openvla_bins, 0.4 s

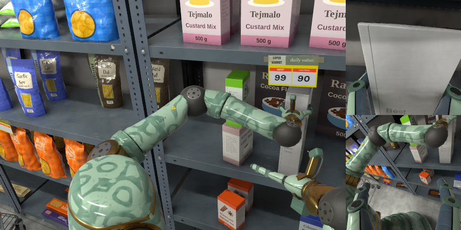R 199 107 568, -18 -13 98, 96 21 20, 83, tips 0 -50 96, 0 49 97. L 361 -30 885, 44 -44 78, 89 14 -43, 55, tips 0 37 96, 0 -29 97. Camera 697, -10 -86 -49

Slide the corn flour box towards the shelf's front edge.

128 128 128 128 128 128 255 128 128 128 128 128 128 129 129 129 128 128 128 190 128 145 128 128 103 134
